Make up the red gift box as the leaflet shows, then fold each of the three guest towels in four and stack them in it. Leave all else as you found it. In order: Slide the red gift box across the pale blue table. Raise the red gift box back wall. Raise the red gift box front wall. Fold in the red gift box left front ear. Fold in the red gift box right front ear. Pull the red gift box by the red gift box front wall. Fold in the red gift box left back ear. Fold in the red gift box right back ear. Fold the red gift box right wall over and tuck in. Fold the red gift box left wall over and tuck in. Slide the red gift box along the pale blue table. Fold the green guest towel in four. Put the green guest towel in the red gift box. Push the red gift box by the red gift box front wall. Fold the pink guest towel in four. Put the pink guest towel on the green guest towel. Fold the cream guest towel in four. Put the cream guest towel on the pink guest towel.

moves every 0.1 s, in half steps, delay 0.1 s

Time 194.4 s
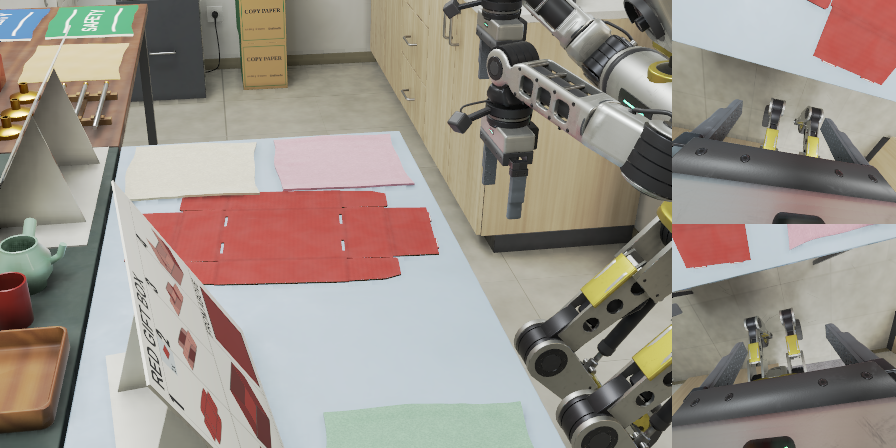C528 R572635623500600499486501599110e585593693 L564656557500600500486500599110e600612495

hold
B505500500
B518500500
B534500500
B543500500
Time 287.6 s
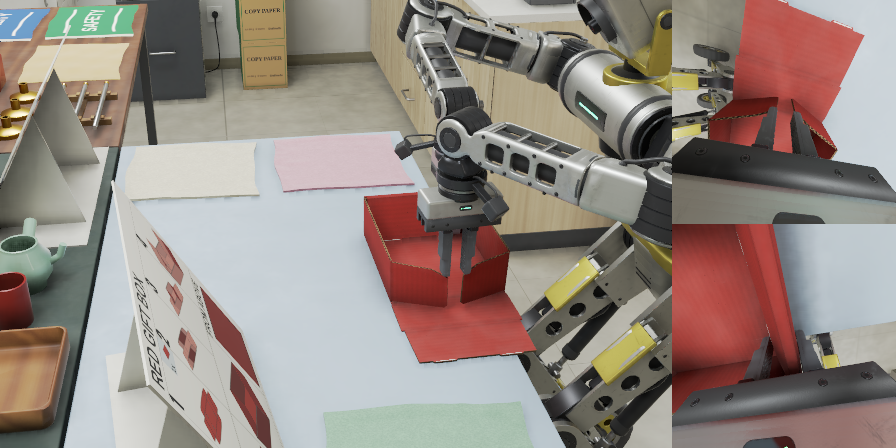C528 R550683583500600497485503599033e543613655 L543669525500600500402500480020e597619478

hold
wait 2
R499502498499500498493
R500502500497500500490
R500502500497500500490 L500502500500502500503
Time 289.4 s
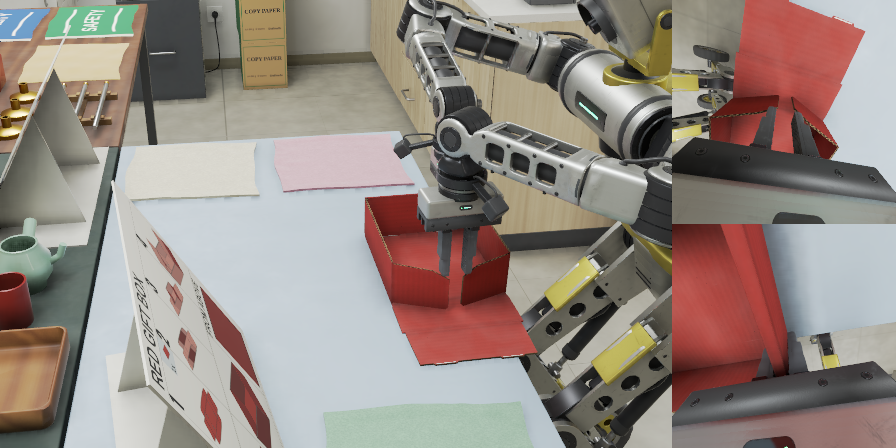C528 R549683584501600496485504599011e543614657 L543669525500600500402500481023e597619478

R500502497497498500500
hold
R499502496497500500505
R500502497500500500500
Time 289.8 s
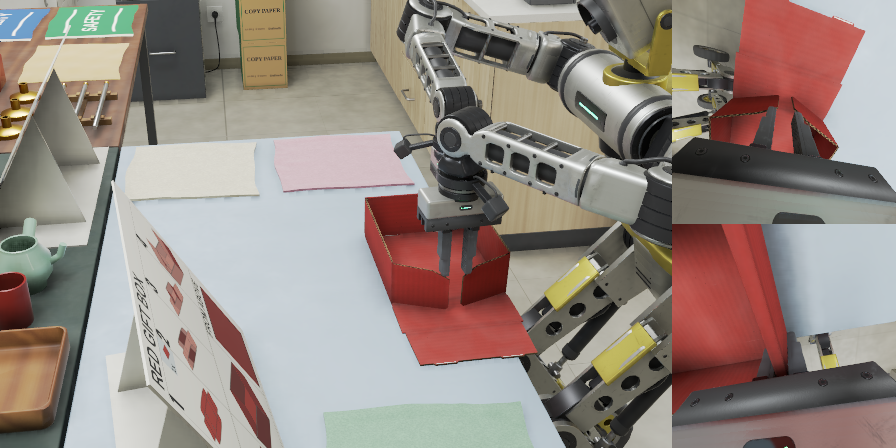C528 R549683584501600497485503599010e543614656 L543669525500600500402500481023e597619478

R499502498503500500500
R499504498504498502500
R499506498506498501500
R499508498
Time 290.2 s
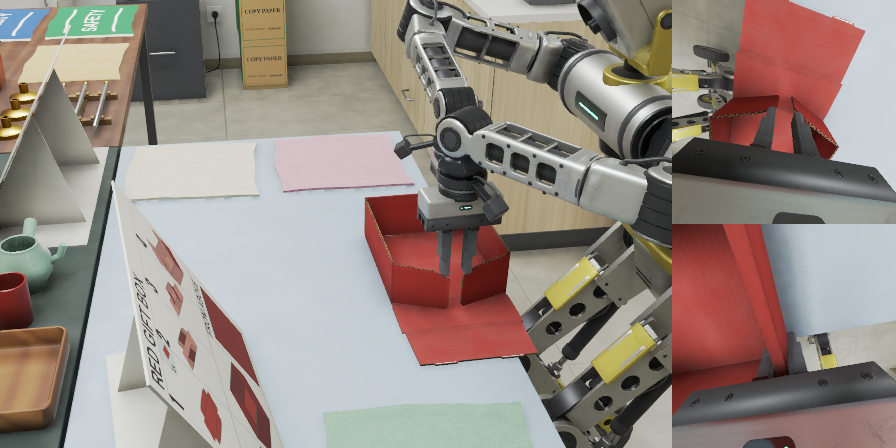C528 R549683584500600499485501599010e543613655 L543669525500600500402500481023e597619478

R499510498503500500500
hold
R499514498
hold
R499516498
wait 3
R499514498503500500492
R499510498504500502500
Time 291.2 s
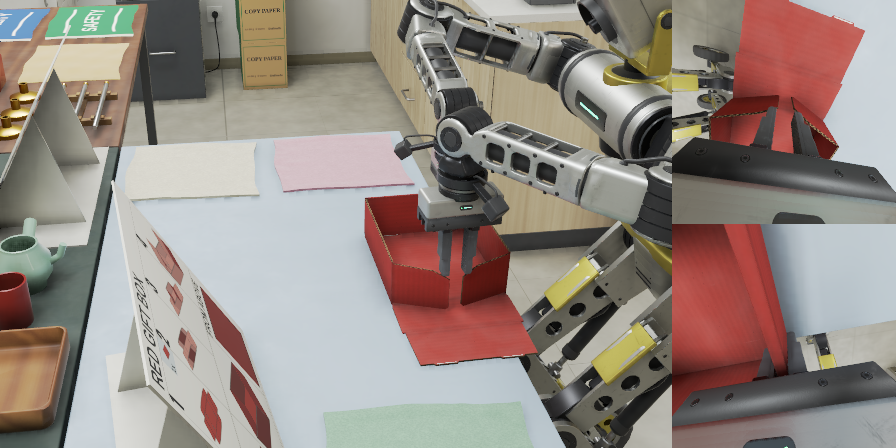C528 R549683584500600500485500599010e543613654 L543669525500600500402500481023e597619478

R499508498507500502500
R499508498507500502497
R500506500508500501500
R498506501510500502500
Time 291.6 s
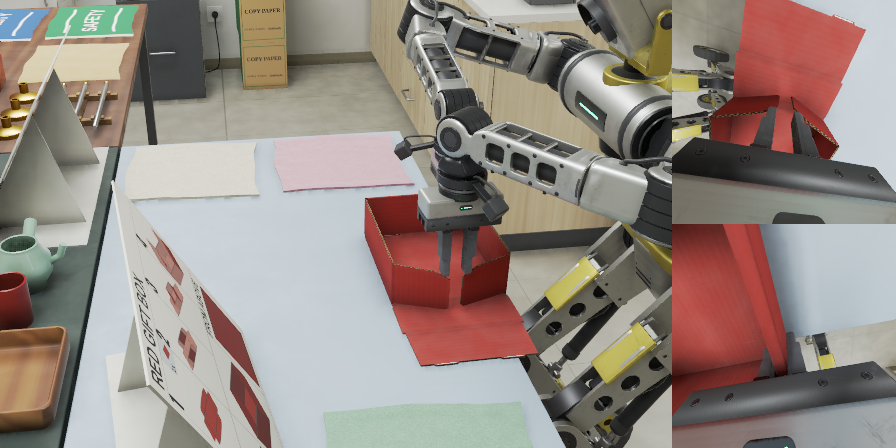C528 R549683584500600501485499599009e543613654 L543669525500600500402500481022e597619478

R500506503510500502500
R500508503511500501500
hold
R500510503
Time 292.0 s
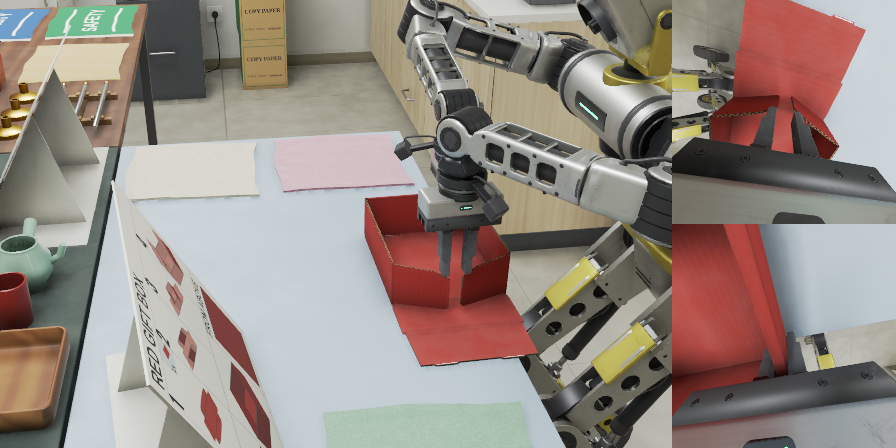C528 R549683584500600502485498599009e543613653 L543669525500600500402500481022e597619478

R500512503
R500514503
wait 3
R498514501508498501508
R500514500506498501500
R500512500503500500500
R500512500501500502508
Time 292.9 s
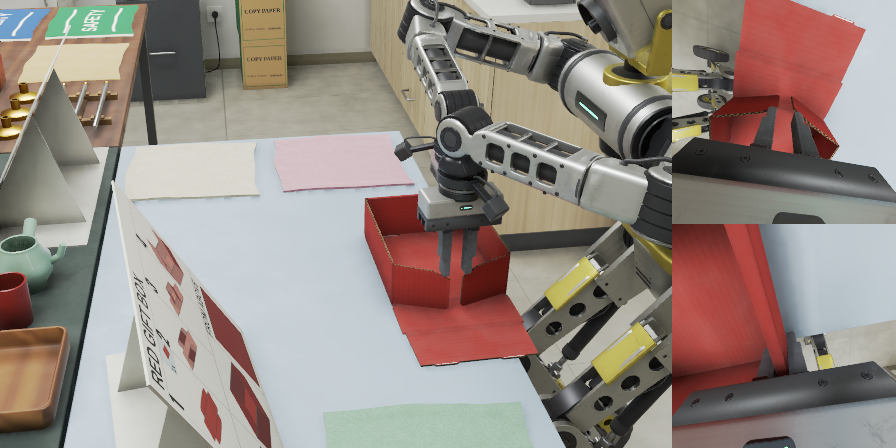C528 R549683584500600502485498599010e543613653 L543669525500600500402500481022e597619478

R500510500503500500500
hold
hold
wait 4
R500504500502500499510 L500488500
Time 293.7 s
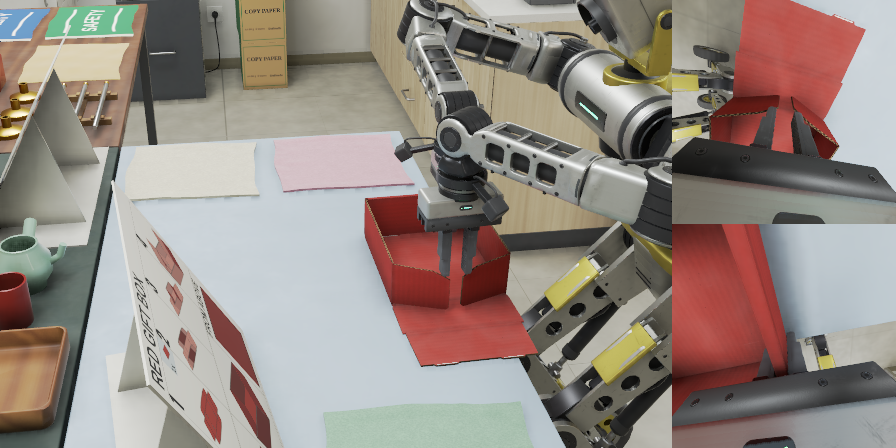C528 R549684584500600501485499599010e543614653 L543669525500600500402500481023e597619478

R500500500500500500521 L500472497502500499496
R496498495 L502462493501506502500
R490492490500500500513 L507462489500512503494
R484494484 L513474484500520503500
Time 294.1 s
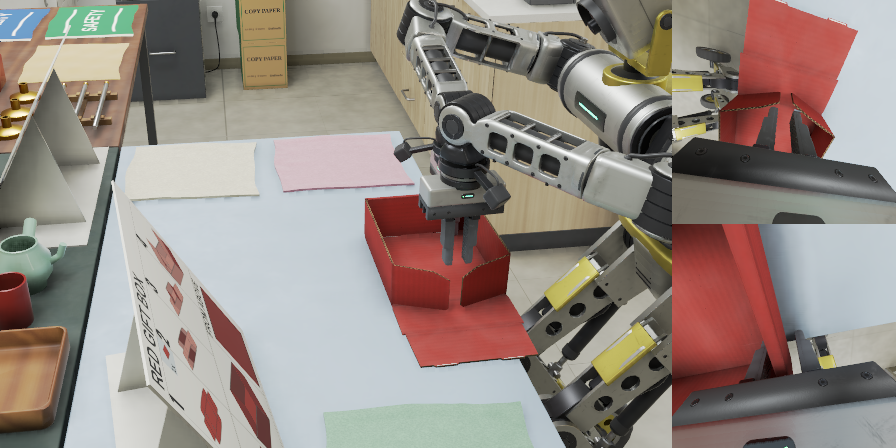C528 R548683583500600501485499599044e543614653 L544662523499600500401499485015e599617477

R480498483499500498511 L514486483501526504497e528498487
R478500482 L515494480499530506500
R476500481500500500510 L516494482499530506497
R476502481 L517496480501530507500
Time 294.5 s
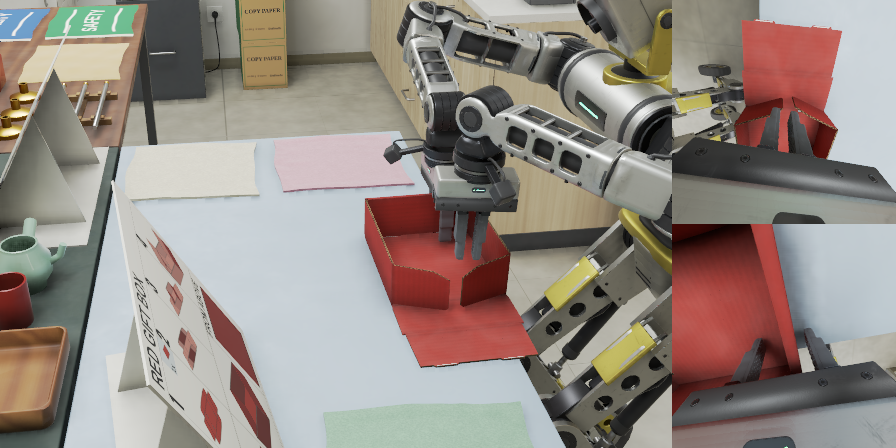C528 R543683579500600501485499599065e542615649 L547660520495600501400495507009e605618474

R476500484500500500505 L516494479501530507500
R481500487 L516494482501528504500
R487500490 L516496482501528504500
R493502495 L515502480502530506500
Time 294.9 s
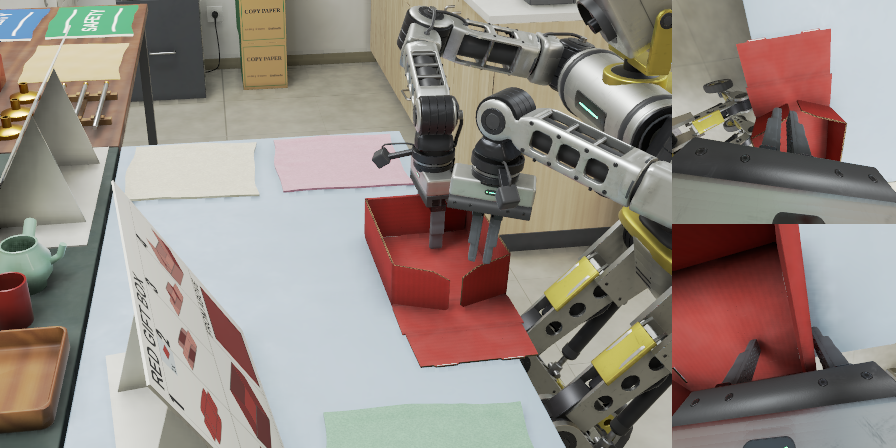C528 R539683576501600501485499599070e542616647 L551659515491600503405491528009e612621472

L515506477504528507503
L515510477505528506503
R500500500 L513512479506528508495
L513514479506528508500
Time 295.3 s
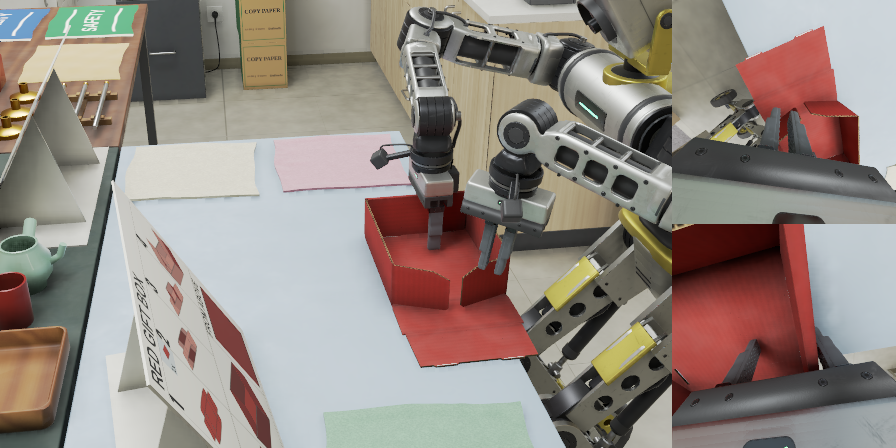C528 R539683576500600501485499599070e542616646 L554661510487599510414484548004e621625469

L515514477506528508500
L515514477508528506500
L515514477508528506495
L515514477506528508500
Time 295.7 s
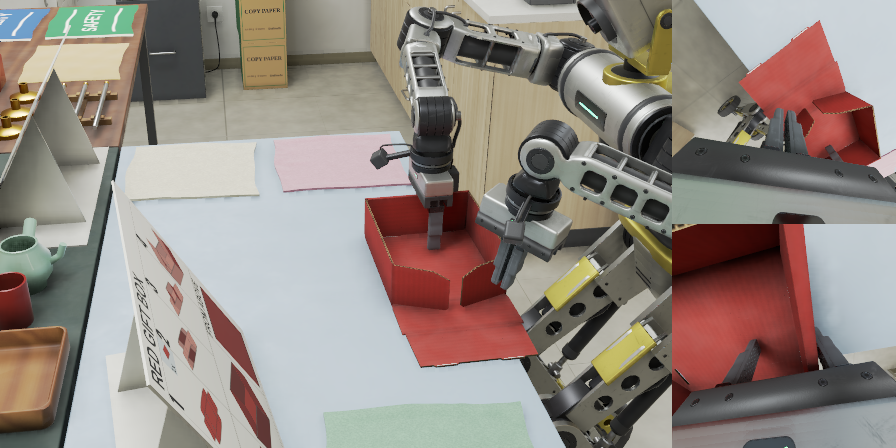C528 R539683576500600501485499599070e542616646 L557664505484597519429475566000e629630468

L516514479506528508500
L516512479506528508500
L515512477506528508500
L515514477506528508500
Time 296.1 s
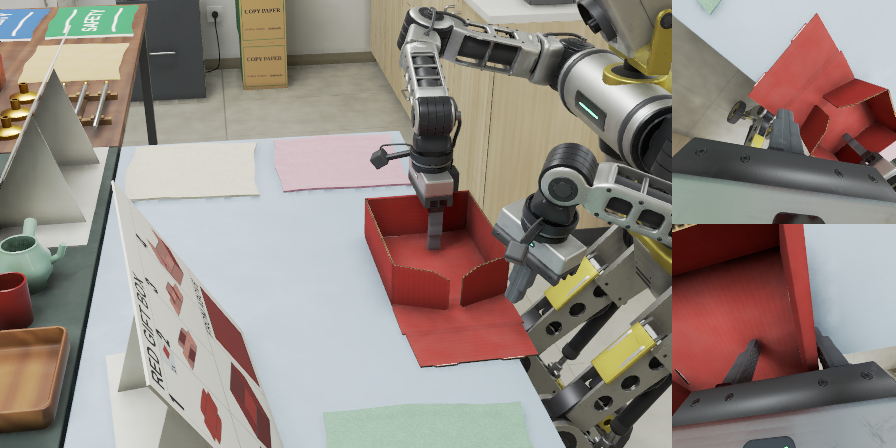C528 R539683576500600501485499599070e542616647 L561667500483595528446468578000e637633468

L516514476508528506500
L515516477508528506500
L513520479508528506500
L513528479509528505500
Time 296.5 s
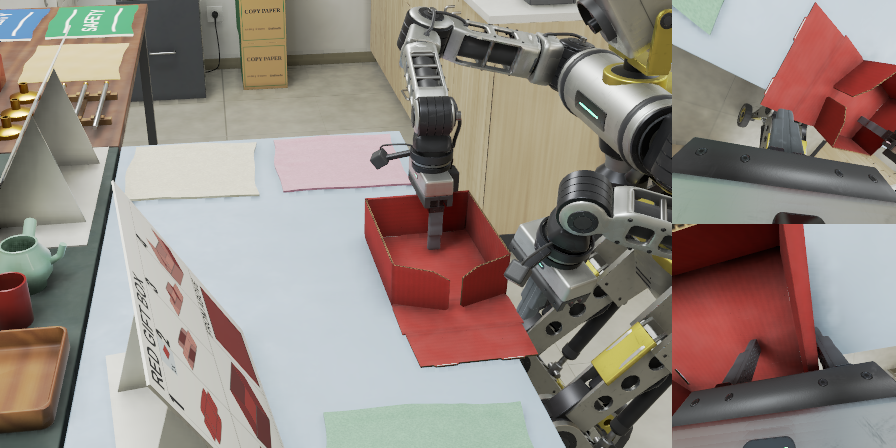C528 R539683576500600501485499599070e542616647 L564671495486592537465460585000e642635469

L511534478512526505500
L509538480514526504500
L509536480513526503500
L507528486507518502500
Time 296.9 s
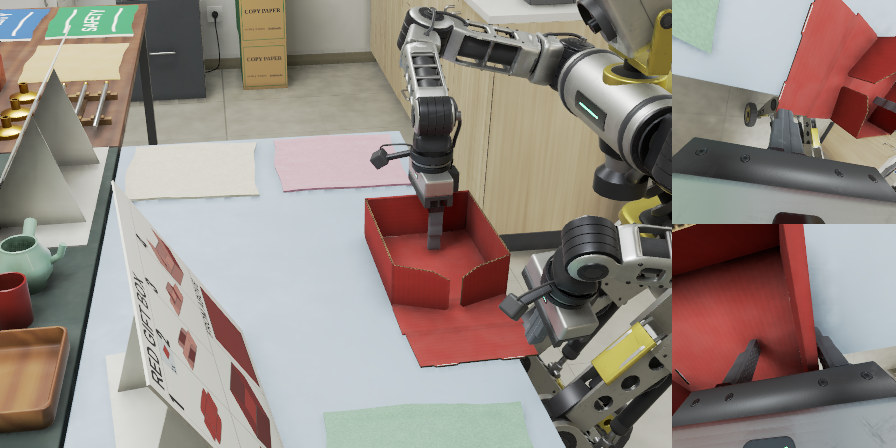C528 R539683576500600501485499599070e542616646 L566678491491588547481452586000e643635469

L503522495
L503520500501504502500
L502518499
Re500500500 L502518499500502500500e500514500
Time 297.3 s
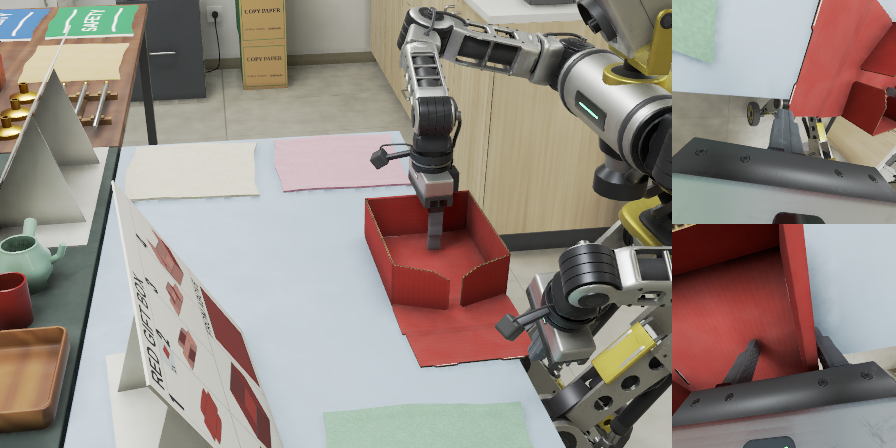C528 R539683576500600501485499599070e542616646 L566682490492587549485450586000e643635469

Re500502500 L502520499502502499500e498522501
Re503492497 L500522503e497522503
L498530507e500520503
L499528508e498514501
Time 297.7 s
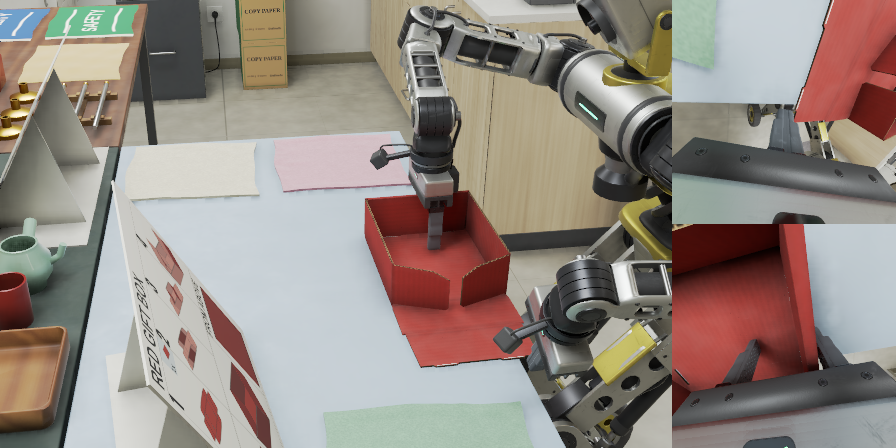C528 R539683576500600501485499599070e542615646 L566687491493586550486450585000e642640469

Le501510502
hold
hold
hold
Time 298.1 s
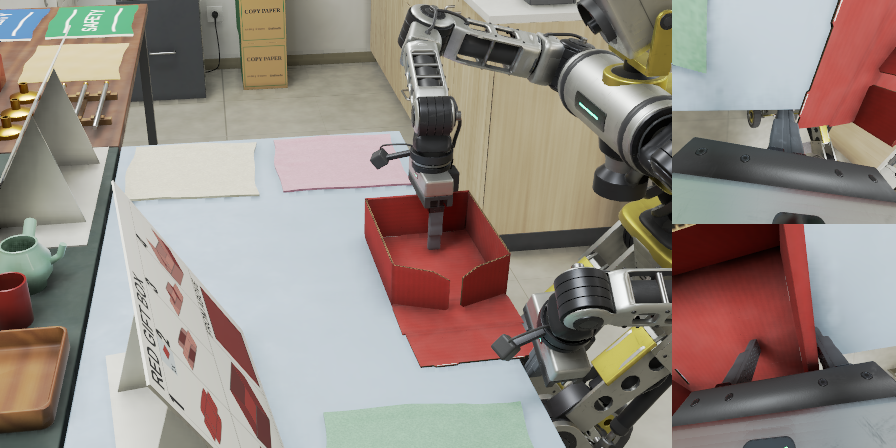C528 R539683576500600501485499599070e542615646 L566689491493586550486450585000e643641469

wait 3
R501498502
hold
R500500500
hold
hold
R500506500
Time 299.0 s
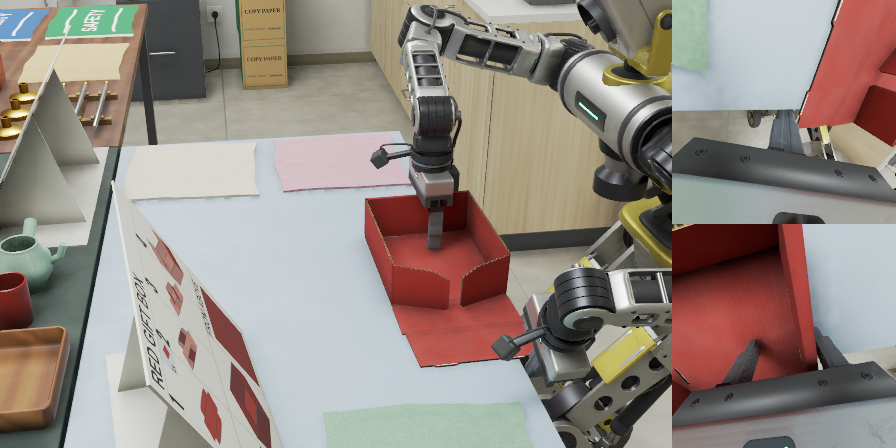C528 R539683576500600501485499599070e542615646 L566689491493586550486450585000e643641469

R500510500
R500510500
R500510500
R500512500
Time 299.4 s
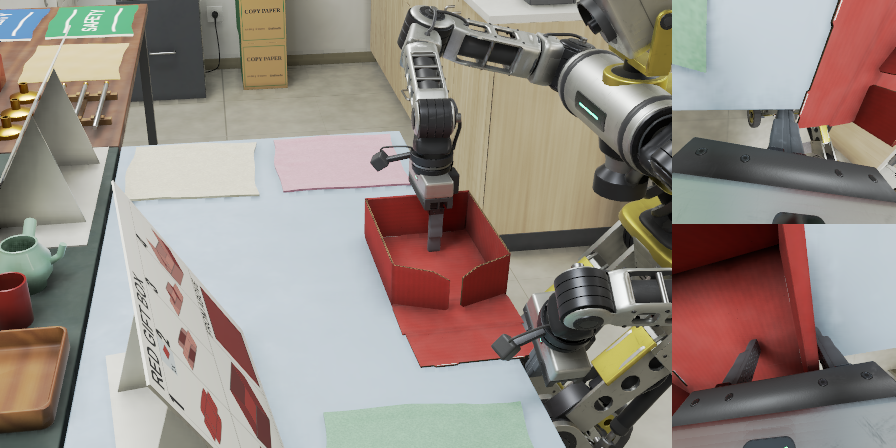C528 R539684576500600500485500599069e542615647 L567689492493587550486450585000e643641469

R500514500
R500516500
hold
hold
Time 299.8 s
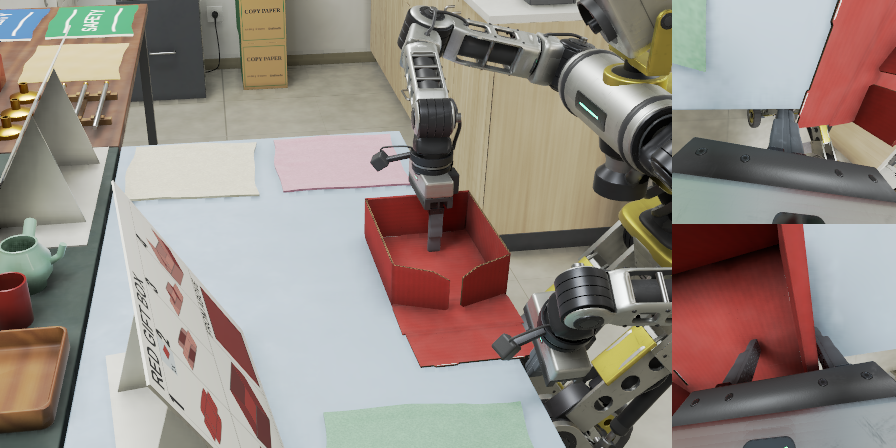C528 R539684576500600499485501599069e542616647 L567689492493587550486450585000e643641469

L497502505500504500500
R500518500 L495500509500506503500
L495498512
L497492513
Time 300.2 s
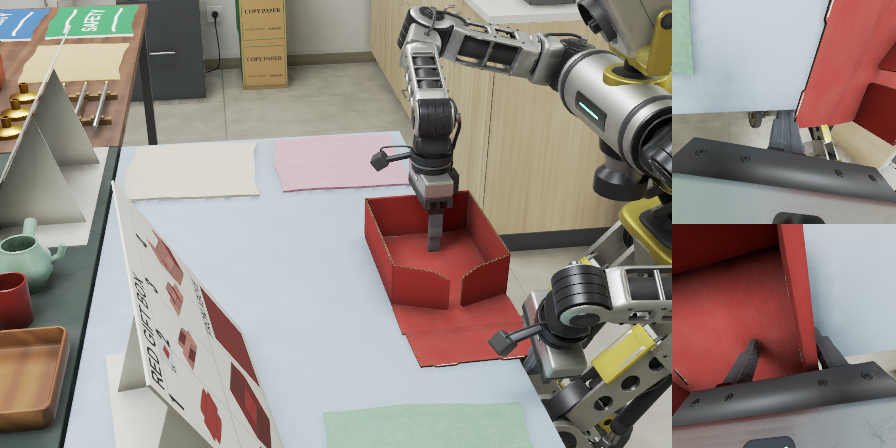C528 R539684576500600499485501599069e542616647 L566689493493587550489450586000e642640469

L498482510
L498470510
L496462511
L496456514
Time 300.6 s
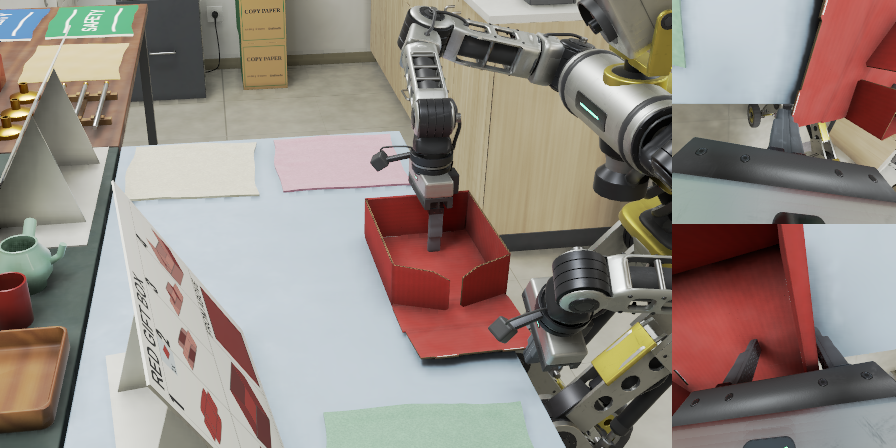C528 R539684576500600499485501599069e542616647 L566682495493587549488450586000e642640469

L496454517
L497454518
L497454521
L497458521
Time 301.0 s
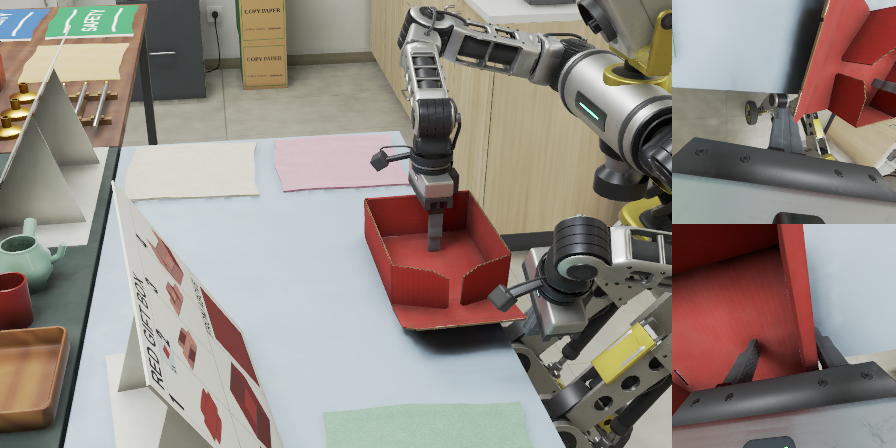C528 R539684576500600499485501599069e542616647 L565672499493587549489450586000e640638469

L497474513
hold
hold
hold
L498492510
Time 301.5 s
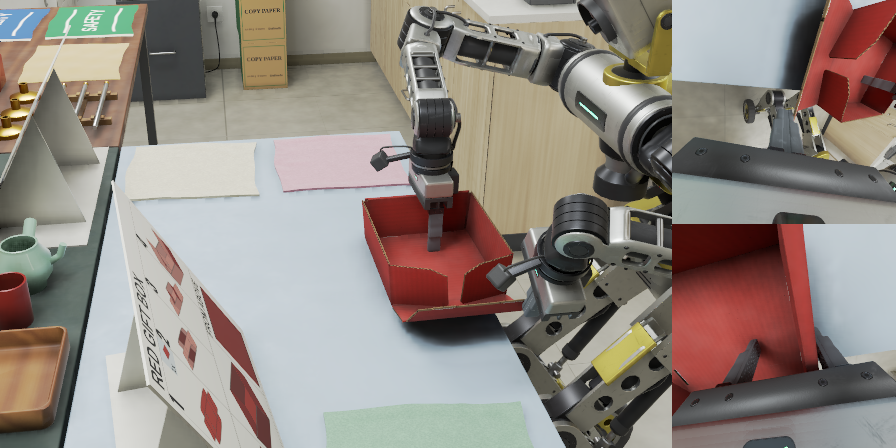C528 R539684576500600499485501599069e542616647 L565670500493587549489450586000e640637469

L495484519
L495480525
L495482525
L495484525
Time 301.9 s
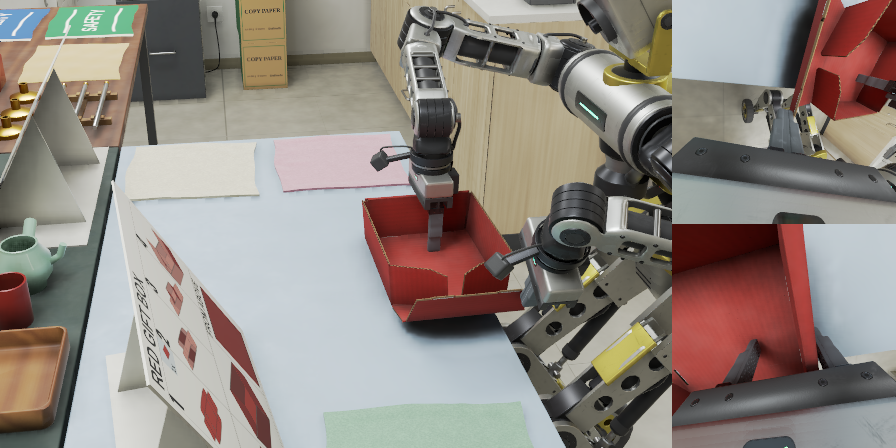C528 R539684576500600499485501599069e542616647 L565666505493587549489450586000e638635468

L495484525
L496486524
L496488524
hold
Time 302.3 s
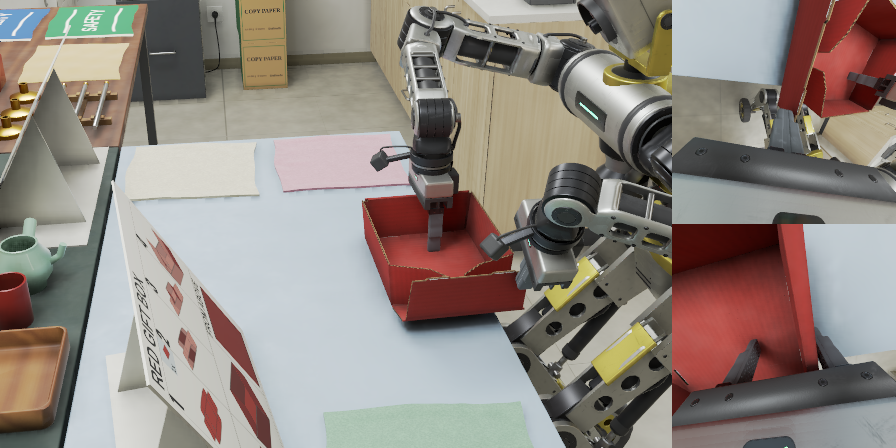C528 R539684576500600499485501599069e542616647 L564663509493587549489450586000e636633468

L498498504
hold
hold
L492488496499500498510
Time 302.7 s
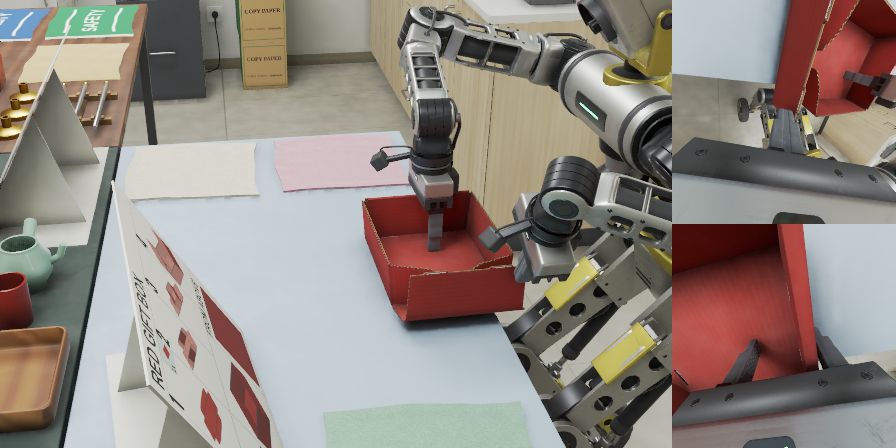C528 R539684576500600499485501599069e542616647 L564663511493587549489450586000e636633468

L486476493497500497513
L483478496498490494500
L483490498500482490504
L483498501501476489500
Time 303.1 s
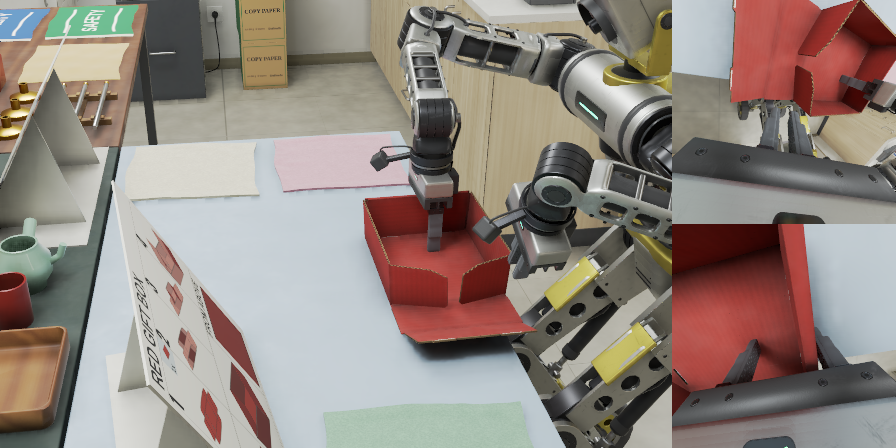C528 R539684576500600499485501599069e542616647 L561658510494588548478452585017e632629468

L485500504500474487503
L485500504500474487500
L485502504500474487503
L485502504501474486500
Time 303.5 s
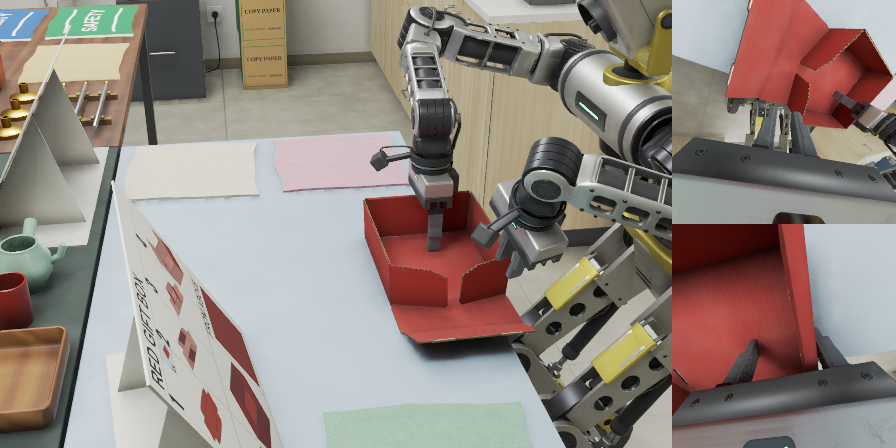C528 R539684576500600499485501599069e542616647 L558658511493588546460455580023e630626468

L484502506501474486504
L484502506501474486500
L487500506500474487503
L487500506500474487500
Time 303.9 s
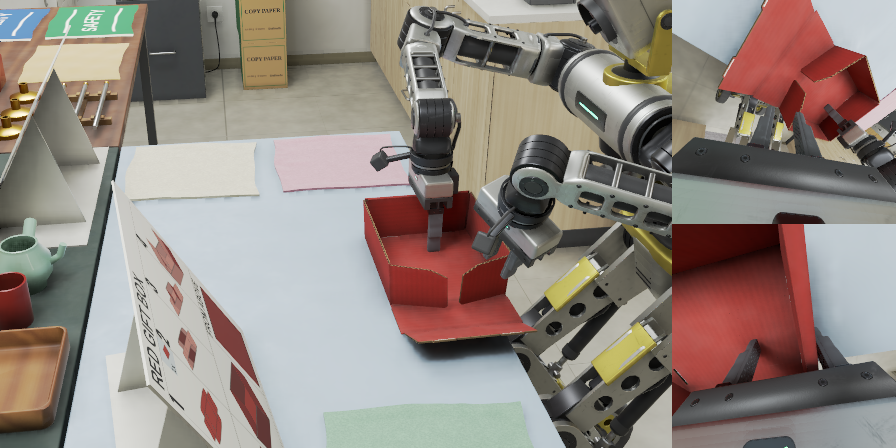C528 R539684576500600499485501599069e542616647 L555658512493589545440460569030e627624469

L485502504500474487504
L485502504501476486500
L485502504501476486500
L485504504500474487500
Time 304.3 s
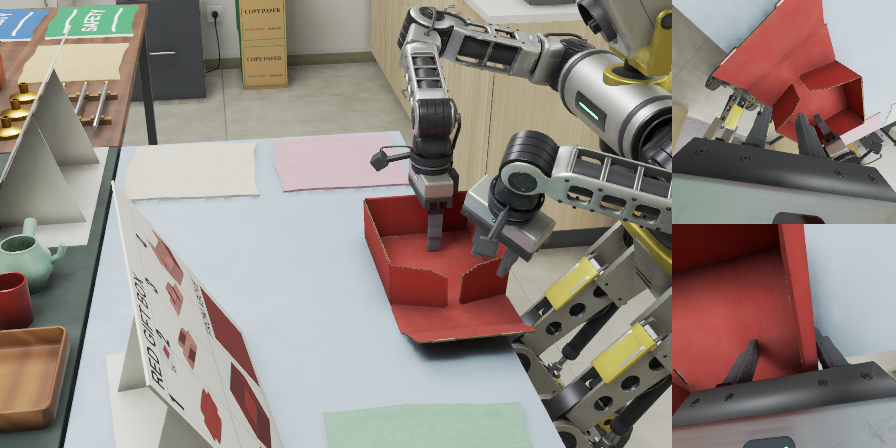C528 R539684576500600499485501599069e542616647 L552659514494590544424467556034e624621469

L487506506500474487503
L488508505500474487500
L488512502500474487500
L488514502500474487500
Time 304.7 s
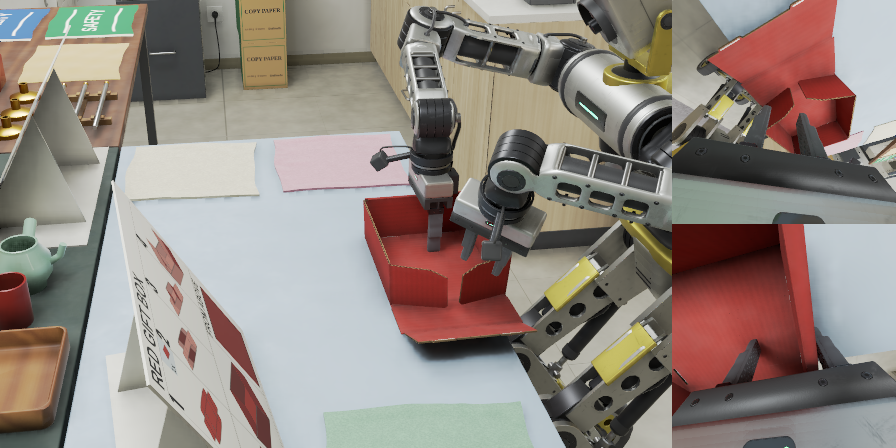C528 R539684576500600499485501599069e542616647 L550660515494590542411476538037e621620470

L488514502501474489500
L488512502501472489500
L488512502500472487503
L487514503500474487500
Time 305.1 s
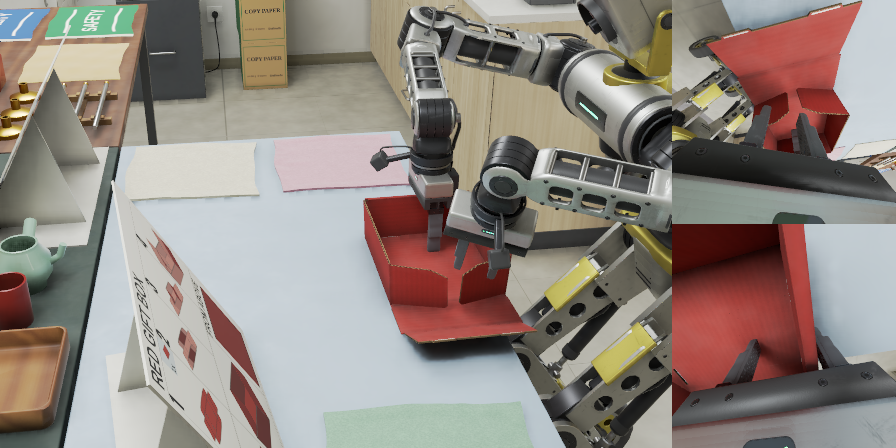C528 R539684576500600499485501599069e542616647 L548663515494591541404484521040e619619471

L488514502503474487500
L488514502503474487500
L490514503500474487500
L491522505500476487500
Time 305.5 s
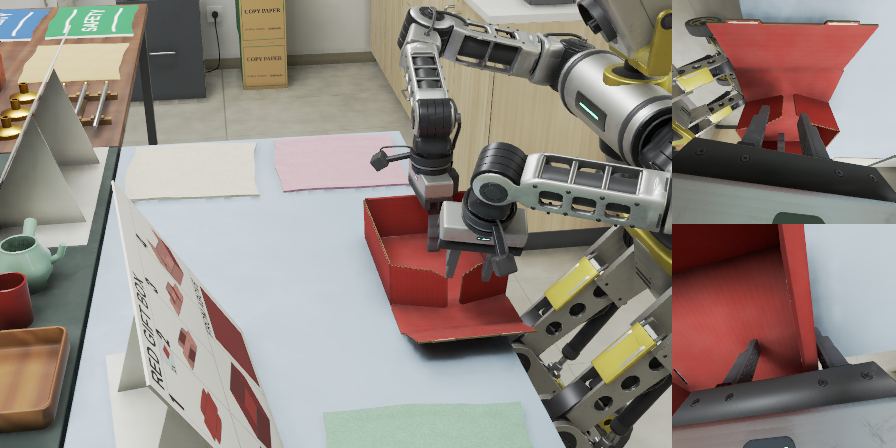C528 R539684576500600499485501599069e542616647 L545666516494591540400494499040e617618471

L492532506501478489500e489514499
L494538508502482493500
L496536508500488497500
L497524521499494498500
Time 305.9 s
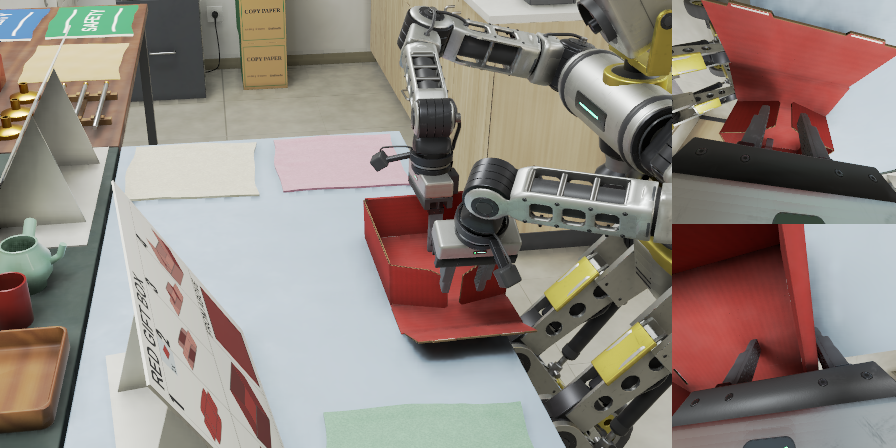C528 R539684576500600499485501599069e542616647 L544673518494591541401499488040e615620471

L494516534
L492510540
L493506539502500499503
L493504539502500499503
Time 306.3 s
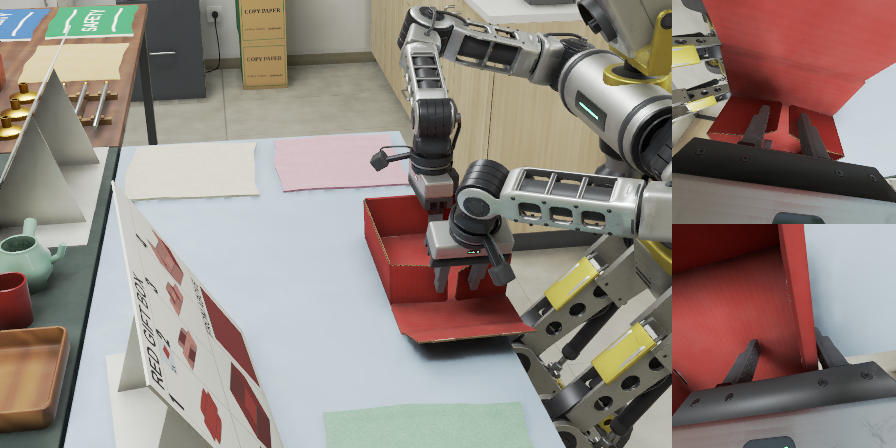C528 R539684576500600499485501599069e542616647 L543675527495591540401500487043e611619472

L492502540501500502507
L493502539
L495504538500500500521
L494504534e479482512
